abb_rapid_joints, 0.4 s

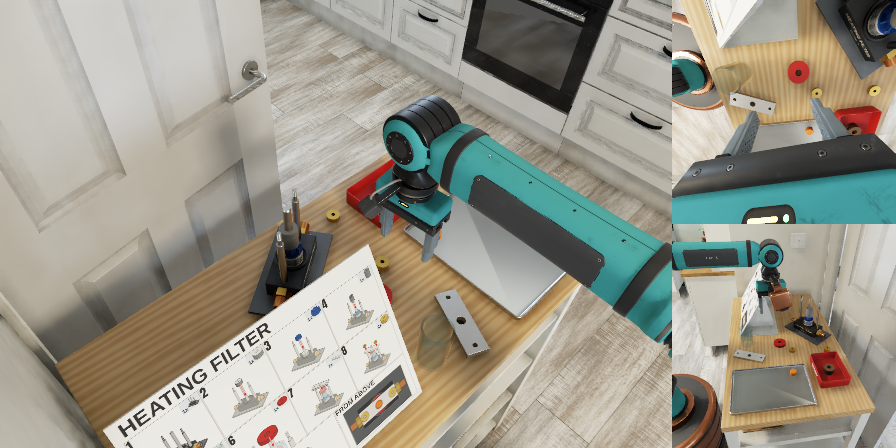R joints -15 -2 92 0 91 83, 613 146 201, 0 0 -100, 93 37 0, 72. Camera 154 507 893, 59 -30 -75, -45 -89 0
MoveAbsJ [-14.9,-2.2,91.6,0.0,90.7,83.2], vmax, fine, tool0;
g_MoveTo 72.2;

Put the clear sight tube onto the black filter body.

MoveAbsJ [-17.3,-12.1,106.2,0.1,85.9,79.0], vmax, fine, tool0;
